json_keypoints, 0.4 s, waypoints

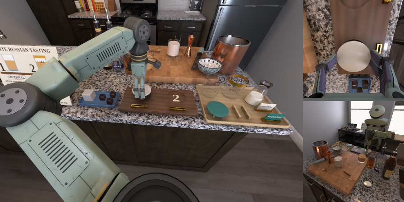R 679 93 64, 0 0 -100, -100 0 0, 89. Base. Head 5 45. Camera 237 7 427, 71 6 -71, 9 -100 0
{"arm": {"points": [678.7, 93.6, 183.8, 732.9, 93.2, 63.8, 624.4, 92.9, 63.8]}, "base": [0.0, 0.0, 0.000], "head": [0.088, 0.784]}

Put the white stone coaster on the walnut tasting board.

{"arm": {"points": [679.5, 95.0, 182.9, 729.1, 95.0, 62.9, 630.3, 94.7, 62.8]}, "base": [0.1, 0.2, 0.000], "head": [0.099, 0.774]}
